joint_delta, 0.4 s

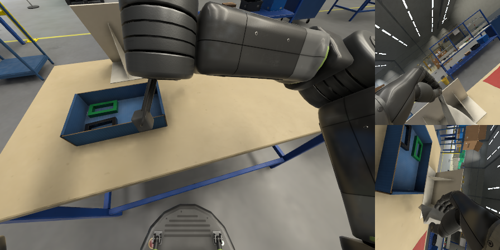R joints 117 10 -73 111 48 -96 16, 527 47 184, 67 -38 -64, 50 87 0, 39, tips 15 20 124, 21 74 125, 4 74 125, -13 74 122, -27 76 109. L joints 134 16 -74 85 45 -87 64, 640 13 374, 62 0 -78, -78 0 -62, 0, tips 14 -44 124, 17 -52 126, 2 -48 125, -12 -47 121, -27 -49 110. Torso joints 118. Base. Head 0 39. Camera 215 0 373, 57 0 -82, 0 -100 0

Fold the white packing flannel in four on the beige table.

R499501500501500500500501t500500500m500499500r500500500l500500500 L501497500496500500499500t505473487i503518493m503507496r500500500l500500500 B500500500
